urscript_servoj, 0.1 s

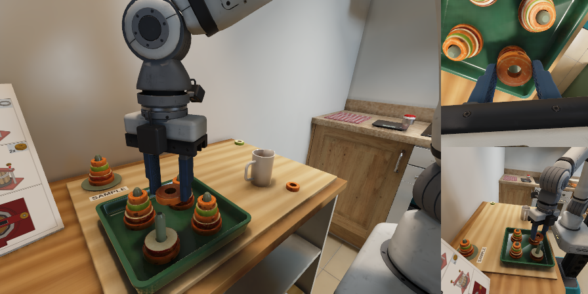R joints -47 17 103 0 61 108, 391 360 122, -1 -1 -100, -87 -50 1, 45. Torso joints 457. Base. Camera 120 501 306, 69 -63 -34, -66 -75 4
servoj([-0.8287, 0.2937, 1.8022, -0.0010, 1.0580, 1.8815])
rq_move(150)
set_torso([0.457])
set_base([0.000, 0.000, 0.0000])

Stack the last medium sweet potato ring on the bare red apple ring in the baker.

servoj([-0.8700, 0.3216, 1.7661, 0.0058, 1.0626, 1.9199])
rq_move(154)
